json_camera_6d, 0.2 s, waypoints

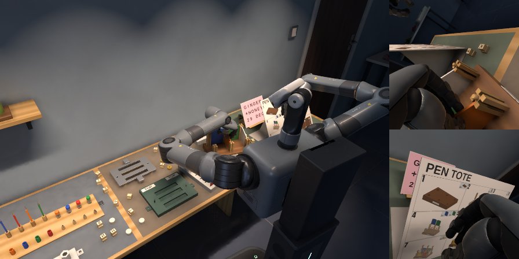R 490 -81 1484, -1 83 56, 11 -56 82, 15, tips 17 31 124, 25 63 125, 6 62 125, -13 41 66. L 193 38 1532, -4 62 78, -96 19 -20, 5, tips 17 -34 123, 24 -56 125, 6 -56 124, -14 -42 57. Base. Camera 1012, 2 -82 -57
{"right": {"position": [0.490, -0.081, 1.484], "rotation": [-0.994, -0.072, 0.083, 0.109, -0.560, 0.821], "gripper": 0.015, "thumb": [0.017, 0.031, 0.124], "index": [0.025, 0.063, 0.125], "middle": [0.006, 0.062, 0.125], "ring": [-0.013, 0.041, 0.066]}, "left": {"position": [0.193, 0.038, 1.532], "rotation": [0.272, 0.760, -0.591, -0.962, 0.189, -0.199], "gripper": 0.005, "thumb": [0.017, -0.034, 0.123], "index": [0.024, -0.056, 0.125], "middle": [0.006, -0.056, 0.124], "ring": [-0.014, -0.042, 0.057]}, "base": [0.000, 0.000, 0.000]}

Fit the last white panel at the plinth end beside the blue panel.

{"right": {"position": [0.490, -0.081, 1.483], "rotation": [-0.994, -0.072, 0.083, 0.109, -0.560, 0.821], "gripper": 0.015, "thumb": [0.017, 0.031, 0.124], "index": [0.025, 0.063, 0.125], "middle": [0.006, 0.063, 0.125], "ring": [-0.013, 0.041, 0.066]}, "left": {"position": [0.193, 0.029, 1.524], "rotation": [0.272, 0.760, -0.591, -0.961, 0.190, -0.199], "gripper": 0.026, "thumb": [0.017, -0.025, 0.123], "index": [0.025, -0.068, 0.125], "middle": [0.006, -0.067, 0.124], "ring": [-0.014, -0.041, 0.061]}, "base": [0.000, 0.000, 0.000]}
